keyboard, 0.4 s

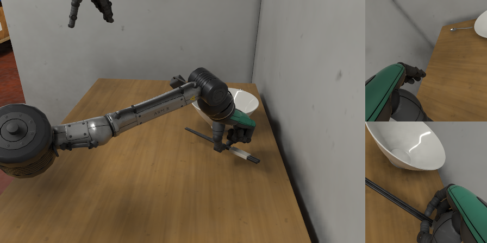R 111 426 653, -1 100 0, 71 1 71, 2, tips 18 34 107, 19 57 108, 7 44 65, -10 42 58, -22 41 52. L -255 184 937, 0 100 0, -75 0 -66, 96, tips 15 12 123, 21 -106 124, 4 -106 125, -13 -107 122, -28 -104 102. Camera 462, 0 47 88, 100 -1 0

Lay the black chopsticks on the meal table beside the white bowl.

R> d14 f34 w1 q1 x2
